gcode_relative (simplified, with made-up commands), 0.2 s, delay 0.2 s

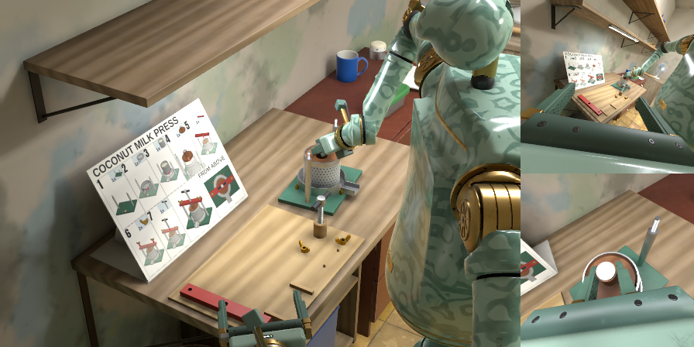R 259 -621 129, 46 -62 -63, -80 -60 0, 31. L 380 225 343, 16 -98 -7, -99 -16 5, 110. Base. Camera 322 1128 1175, 5 -84 -54, -100 -5 -2

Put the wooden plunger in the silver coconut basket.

T1 G91 G1 X0.3 Y0.4 Z0.1 A-0.1 B-0.2 C0.0 S45.8
